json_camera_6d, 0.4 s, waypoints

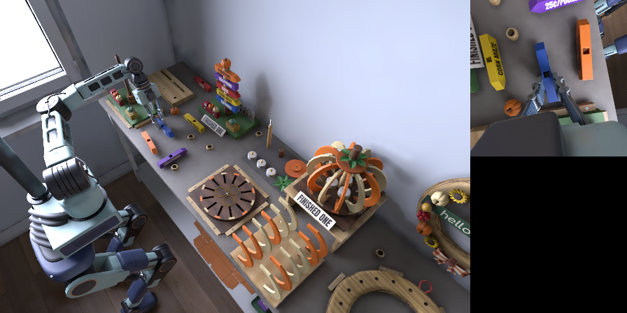R -343 -152 1432, 27 80 53, -74 52 -42, 21. Base. Camera 1053, -1 -62 -78
{"arm": {"position": [-0.343, -0.152, 1.432], "rotation": [0.615, 0.284, -0.736, -0.742, 0.525, -0.417], "gripper": 0.021}, "base": [0.000, 0.000, 0.000]}

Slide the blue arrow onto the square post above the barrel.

{"arm": {"position": [-0.354, -0.217, 1.394], "rotation": [0.882, 0.130, -0.453, -0.426, 0.633, -0.647], "gripper": 0.010}, "base": [0.000, 0.000, 0.000]}
